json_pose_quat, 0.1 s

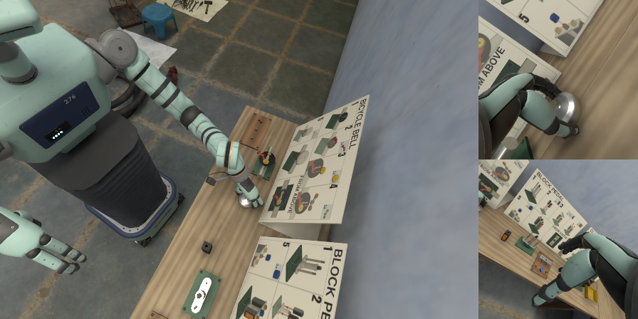R 458 -195 346, 0 0 -100, 100 0 0, 81, tips 13 -10 103, 18 89 104, 3 90 105. L 640 149 13, 1 0 -100, -100 9 -1, 58, tips 13 -4 104, 18 -72 105, 3 -76 105. Base. Camera 708 -102 751, -20 43 -88, 84 54 7
{"right": {"position": [0.458, -0.195, 0.346], "rotation": [0.001, -0.707, -0.707, 0.001], "gripper": 0.081, "thumb": [0.013, -0.010, 0.103], "index": [0.018, 0.089, 0.104], "middle": [0.003, 0.090, 0.105]}, "left": {"position": [0.640, 0.149, 0.013], "rotation": [0.003, -0.673, 0.740, -0.001], "gripper": 0.058, "thumb": [0.013, -0.004, 0.104], "index": [0.018, -0.072, 0.105], "middle": [0.003, -0.076, 0.105]}, "base": [0.000, 0.000, 0.000]}

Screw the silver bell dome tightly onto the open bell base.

{"right": {"rotation": [0.001, -0.707, -0.707, 0.000]}, "left": {"gripper": 0.049, "thumb": [0.013, -0.007, 0.104], "index": [0.018, -0.069, 0.105], "middle": [0.003, -0.071, 0.105]}}
